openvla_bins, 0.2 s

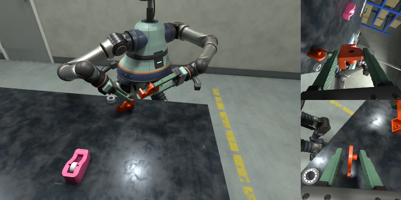R -109 -13 802, 59 43 68, 41 56 -72, 40. L 23 -46 717, -86 45 -24, 4 -42 -91, 56. Camera 554, 2 -80 -61

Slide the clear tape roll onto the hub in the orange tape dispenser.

113 115 125 127 131 136 129 128 128 128 128 128 128 146
